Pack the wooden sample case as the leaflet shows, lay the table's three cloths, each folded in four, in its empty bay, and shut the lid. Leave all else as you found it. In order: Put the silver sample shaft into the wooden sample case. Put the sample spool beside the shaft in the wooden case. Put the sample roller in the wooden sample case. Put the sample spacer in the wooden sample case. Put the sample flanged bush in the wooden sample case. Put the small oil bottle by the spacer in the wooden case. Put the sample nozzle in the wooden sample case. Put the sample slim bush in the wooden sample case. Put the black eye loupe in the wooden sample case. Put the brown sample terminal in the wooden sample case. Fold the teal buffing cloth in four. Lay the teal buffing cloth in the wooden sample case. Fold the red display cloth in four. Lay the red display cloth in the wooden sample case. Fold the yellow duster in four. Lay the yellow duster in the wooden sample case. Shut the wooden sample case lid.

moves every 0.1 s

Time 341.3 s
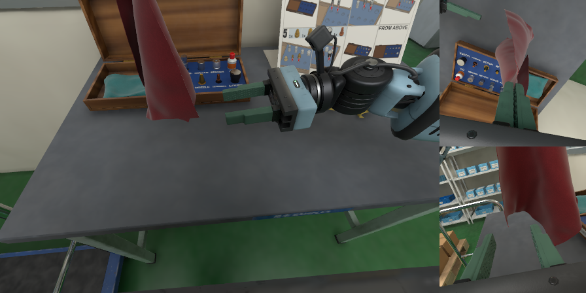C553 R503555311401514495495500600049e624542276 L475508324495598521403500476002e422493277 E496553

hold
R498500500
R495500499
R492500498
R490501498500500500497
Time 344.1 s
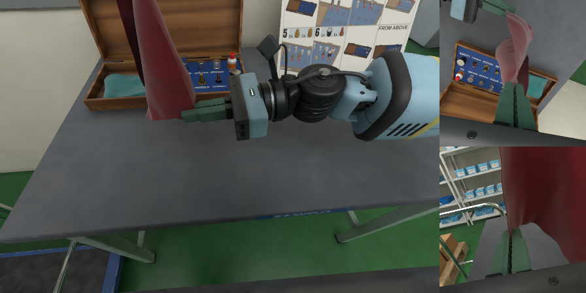C553 R486557308401514494494500600002e612542287 L475508324495598521403500476002e422493277 E496553

R503498500500500498500e502488499 L499501498498497499500
R505497500500500497500 L499501498498495499500
R507496500501500495500 L499501497497494498500
R509495499501500493500 L498502495496491497500
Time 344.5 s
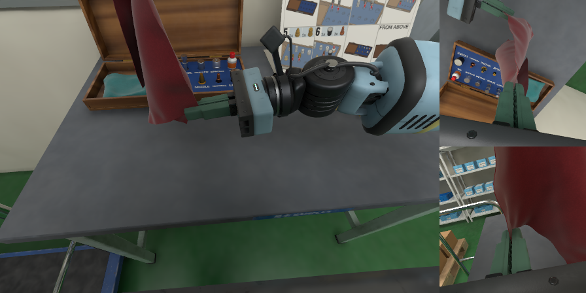C553 R488555308402518495495500600002e613535286 L474508323496598517405501470002e421493277 E496553

R510494498501499492500 L497504495495489496500
R511494499500499492500 L497504494494489496500
R512493500500500492500 L497503494494488496500e494500498
R512493499501500491500 L497503494494488496500e494499498
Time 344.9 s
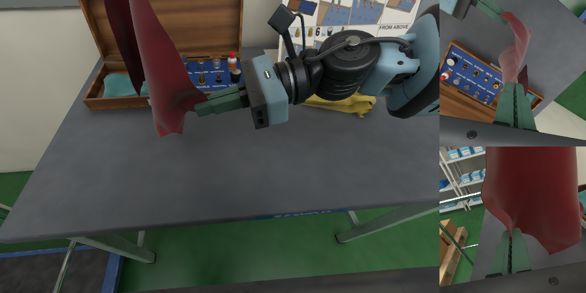C553 R492553307405529494494500600002e615524282 L473510320500600509411504454002e420494277 E496553

R512493499501500491500 L497503494495488496500
R512493500501500491500 L496504494494488496500
R512493500501500491500 L497504494494488496500
R512493500501500491500 L497504494494488496500
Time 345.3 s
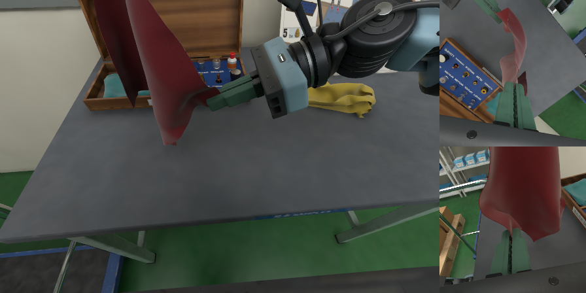C553 R498550307409541495494500600002e615512278 L472512318505600501421504439002e417495277 E496553

R512493499500500492500e500484491 L497503494494488496500
R511493499500500492500e502487491 L497503494494487496500
R511492500501500491500e501488492 L498504494495487496500
R511491500501500491500e500487492 L498505494495488496500
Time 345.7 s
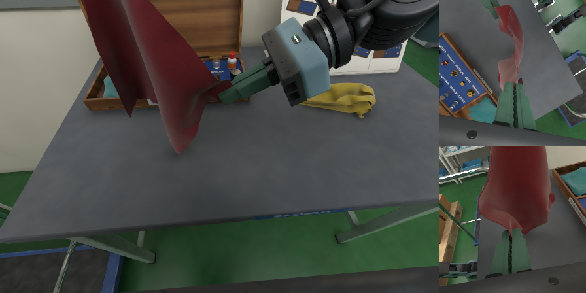C553 R502547307415552495494500600002e615506274 L471513315511599494434503425002e413497277 E496553

R511490499501500491500e500489493 L497505494494488496500
R510490499501500491500e500491494 L498505493494488495500
R510489500501500490500e498491495 L498505494496488494500
R510489499500500488500e496490496 L498505494497489493500
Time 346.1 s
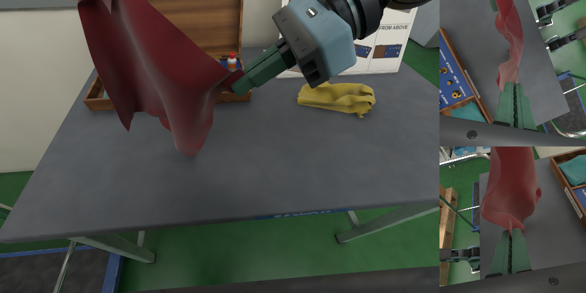C553 R506543306422562496494499600002e615502271 L470515313518598489447501415002e407500276 E496553

R509489499500500487500e494489498 L499505493497489492500
R509489500501500487500e493491500 L499505493498489491500
R509487499501500487500e493493501 L499506493498489491500
R508487499501500487500e491494503 L499506493498489492500
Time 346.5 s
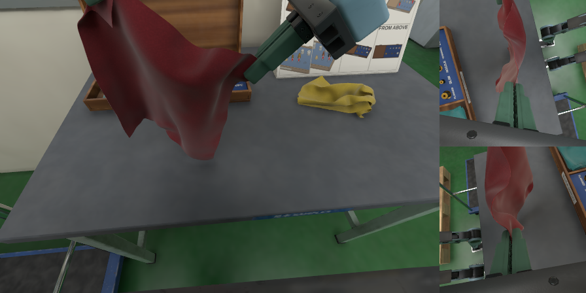C553 R511538306434575496494500600002e613498271 L469518310532594490462503408002e398504273 E496553

R508487499501500487500e489492503 L499506493498489492500
R508486499501500487500e489493504 L499506493498489492500
R507486499501500487500e488493504 L499507493497489491500
R507486499500500487500e486492504 L499507493497489491500
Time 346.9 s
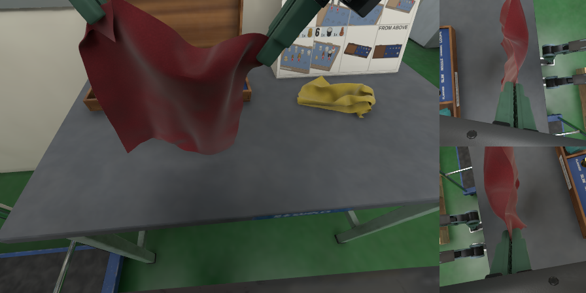C553 R515531306452588497494500600002e608495272 L469521306546589494480504402002e389508269 E496553

R508486499500500487500e486493504 L499507493498489492500
R508486499501500488500e486493504 L500506493498489492500
R507487498501500488500e486493504 L500506493498489492500
R506489499501500489500e487494504 L499505494498491493500
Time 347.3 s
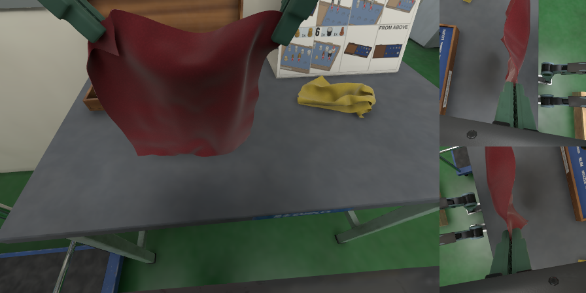C553 R518525305469595498494500600002e602492274 L469524303557582500497502400002e381513264 E496553

R505492499500500491500e489496503 L499504495499493495500
R504494500500500494500e492498503 L500503497499495496500
R503495500500500496500e495500503 L501502498499497497500
Re498501502 L500501499500498499500
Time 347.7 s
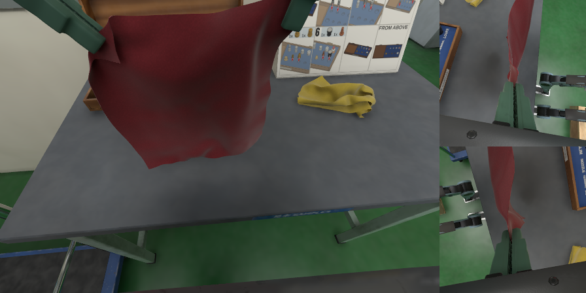C553 R520522305479598498494500600002e598491276 L469525302562579503505500400002e377515261 E496553

hold
hold
hold
hold
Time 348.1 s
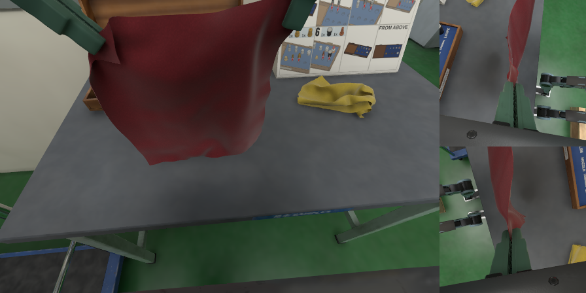C553 R520522305479598498494500600002e598491276 L469525302562579504506500400002e377515261 E496553

hold
hold
hold
hold
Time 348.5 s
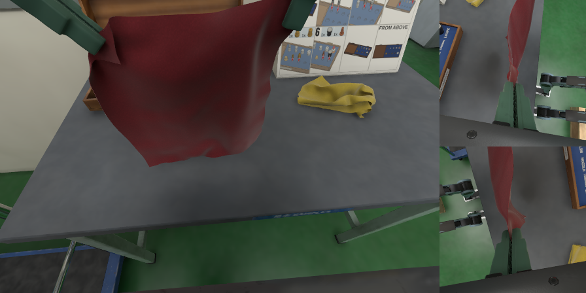C553 R520522305479598498494500600002e598491276 L469525302562579504506500400002e377515261 E496553

hold
hold
hold
hold
hold
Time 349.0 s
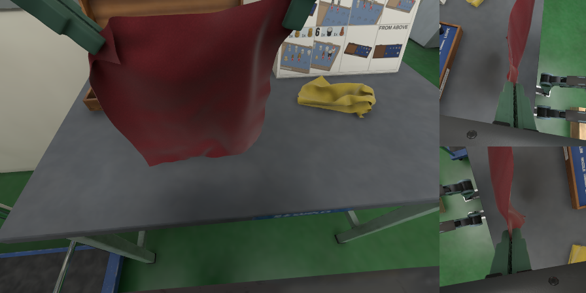C553 R520522305479598498494500600002e598491276 L469525302562579504506500400002e377515261 E496553

hold
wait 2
R500500503501500500500 L500500503
R499500506502500500500e499505505 L499500506501500500500
R499500510503500500500e498508508 L499500511503500500500
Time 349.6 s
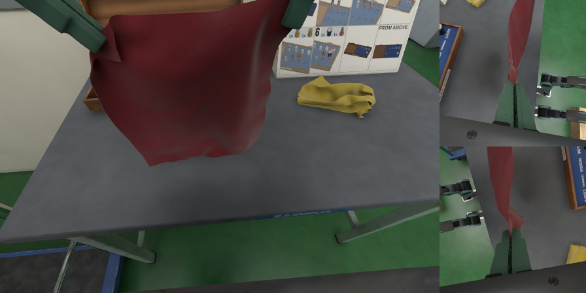C553 R520522306479598500494499600002e598492277 L468525303562579504506501400002e378515261 E496553

R499500514503500500500e497508508 L499500515504500500500
R499499519504500500500e495509509 L499499519504500500500
R499500522505500500500e494511511 L498499522505500500500
R498500524506501501500e495512511 L498500524506499501500
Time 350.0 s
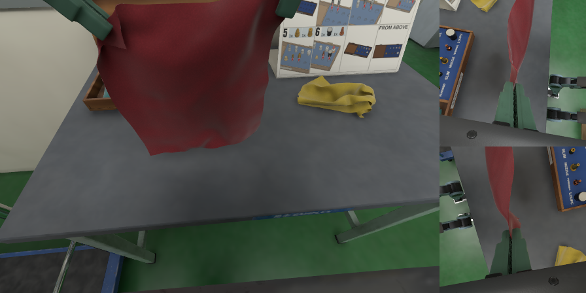C553 R520522312479598504494494600002e596496281 L468525309562578508505506400002e379515263 E496553

R498499525506501501500e494512511 L498499525506499501500
R499499525506500500500 L498499525506500500500
R499500525506500500500 L498500525506500500500
R498500525507500500500 L498500525506500501500
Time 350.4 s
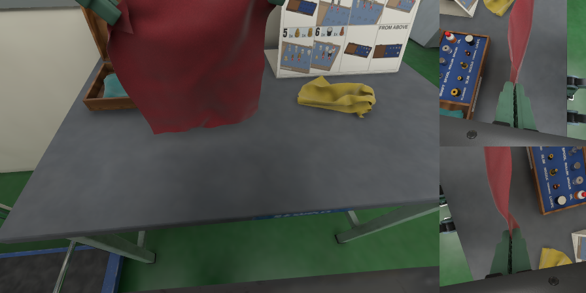C553 R519522323479597513494486599002e593499284 L467524320561578515505515401002e382515266 E496553

R498499525507500501500 L498499526506499501500
R498499525506500501500 L499499526506499500500e507498506
R499500525506500500500 L498499525506500500500
R498500524506500500500 L498499524506500500500
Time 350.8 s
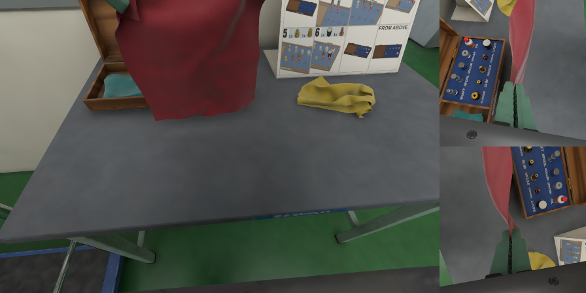C553 R518522334478595521494477597002e590500286 L467524331561577522506523403002e385515270 E496553

R498501523506500501500 L499502522506500500500
R499506516505500501500 L499506516505500500500
R500512509504501500500 L499511509503500500500
R500517501 L499516501
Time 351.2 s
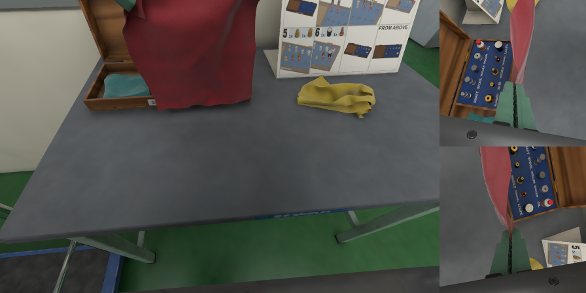C553 R518524342478593529495469595002e589502287 L466527339561575527505530405002e387517272 E496553

R500520494 L500520494
R501520489 L501521488
R501518485499499500500 L501519485499500500500
R501515482498499500500 L501516482498500500500
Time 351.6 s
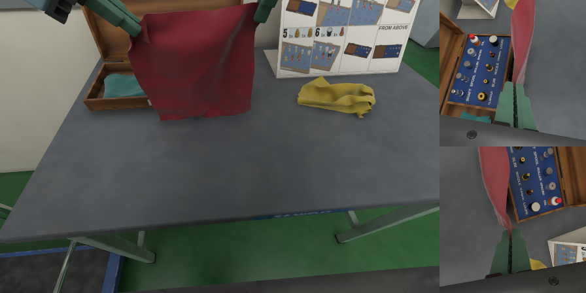C553 R518532339478593529495469595002e594505287 L466534336560575527505531405002e383521269 E496553

R501514480497500500500e511502496 L501514480498500500500e489502490
R502514479e511501495 L501514479497500500500
R502514479497500500500 L502514479497500500500
R501515480497500500500 L501516480497500500500
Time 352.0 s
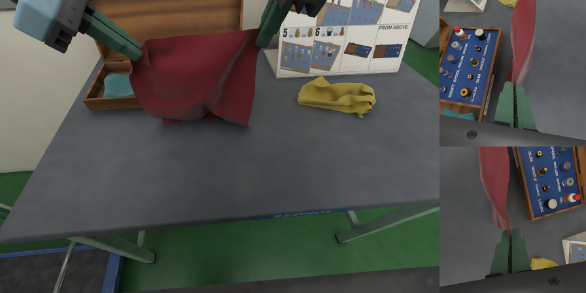C553 R519538330478594526495472596002e599506286 L467540328560576525506527404002e378523265 E496553

R501515481497500500500 L501516480497500500500
R501516481497500500500 L501516480497500500500
R501517481497500500500 L501516481497500500500
R501517481497500500500 L501517481
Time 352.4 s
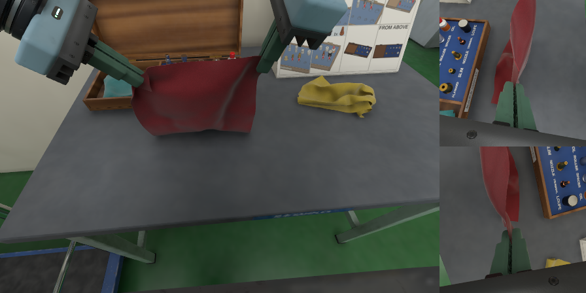C553 R519544322478595522495476597002e602509285 L467547319560577522506523403002e375526262 E496553

R502517481497500500500 L501517481497501499500
R501516481497500500500 L501516481497501499500e493502491
R501516481497500500500 L501516481497500500500e493501491
R501516481497500500500 L501516481497500500500e493505492
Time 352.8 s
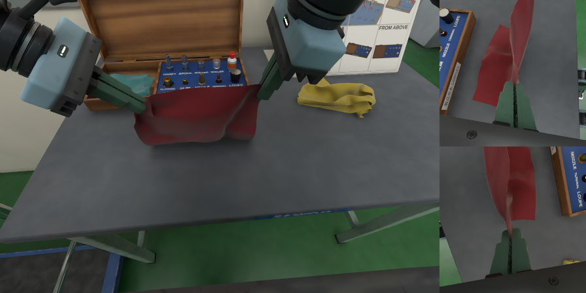C553 R519553313478596518495481598002e605511285 L468556310561577518505519402002e371528258 E496553

R501517481 L501517481497500500500
R501518483497499500500e504502498 L501518483497500500500
R501518485497500499500e502503500 L501518485497500500500
R501519490495500499500e501508503 L501519489496500500500
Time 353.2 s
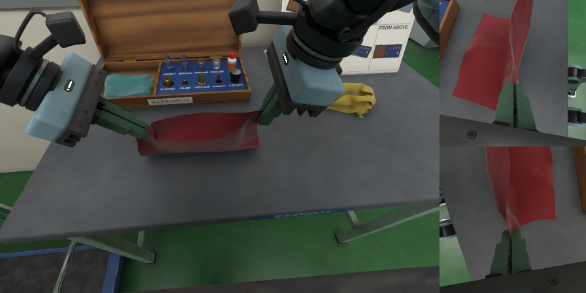C553 R520560305478597514495485599002e607513284 L468563303561578515506515401002e369531256 E496553

R501521494494500500500e500511504 L501521494494500500500
R501523500493500500500 L500523500492500500500
R500524504492500499500 L500523504492500499500
R499521509492500499500 L499521508493500499500
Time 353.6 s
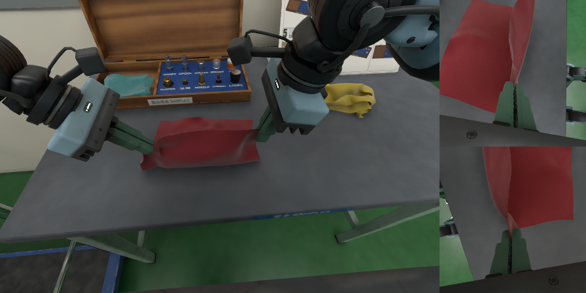C553 R520570305479598504495495600002e606519287 L468573302561579507506505400002e370535257 E496553

R499519512492500500500 L499520512493500500500
R499517515493500500500 L499517516493500500500
R499515519494500500500 L499514519494500500500
R498512521495500500500 L498512521495499500500
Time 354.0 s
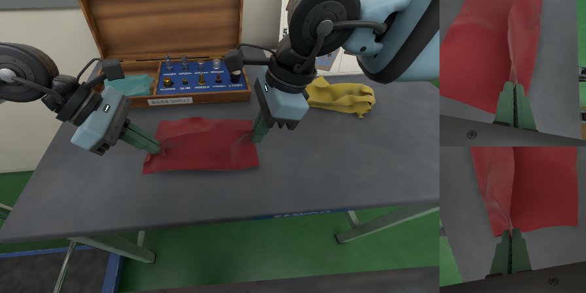C553 R520577311479598494494505600002e603524290 L468580308562579499505494400002e373538262 E496553

R499511520495500499500 L498510521495499500500
R499509517496500499500 L499509518496500499500
R499508515497500500500 L499507515497500499500
R499506510497500500500 L500505511497500500500
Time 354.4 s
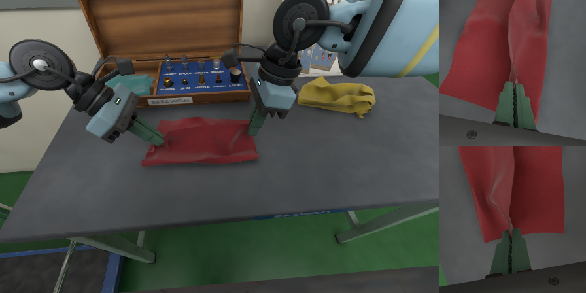C553 R519581318480597488494511599002e599528293 L467584315562578494505488401002e377541267 E496553

R500503507 L500503507
R500501504 L500502503
hold
hold
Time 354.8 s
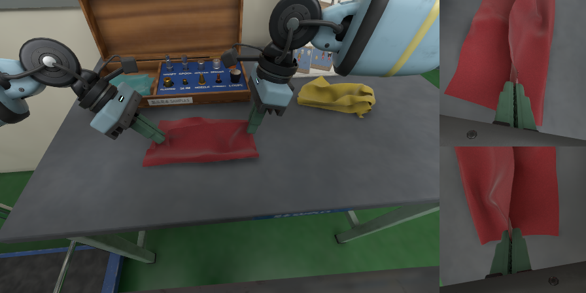C553 R519582321480597486494513599002e598529294 L467585318562578493506486401002e378542268 E496553

hold
hold
R500501501498500500500 L500500502498500500500
R501502503497500500500 L500501505497500500500
R501503506495500499500 L501502509495500500500e508498508
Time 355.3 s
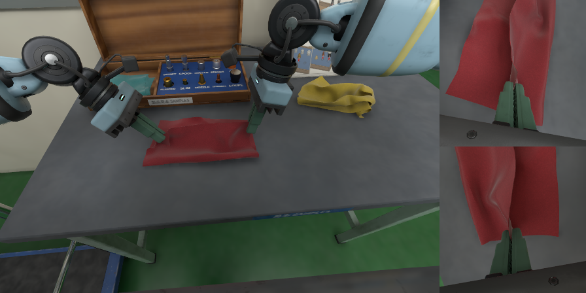C553 R519583322480597484494515599002e597529294 L467585319562578491506484401002e379542269 E496553

R502504508494500499500 L502501511494500500500
R502506510492500499500 L502501514493500499500
R503506512491500499500 L502502516491500499500
R502506511491500499500 L502502515491500500500
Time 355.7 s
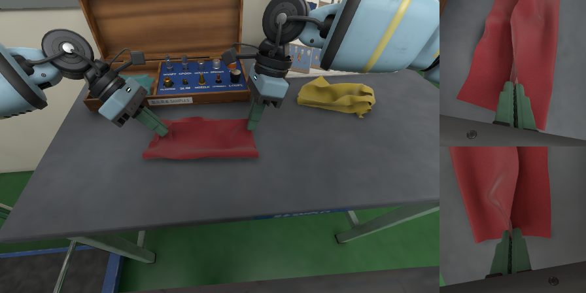C553 R520584326481594473495526596002e592532296 L468586325563576483505473404002e385543275 E496553

R502505509493500500500 L502502513493500500500
R501503506495500500500 L501502509496500500500
R501502504497500500500 L501501506497499500500
Re497498501
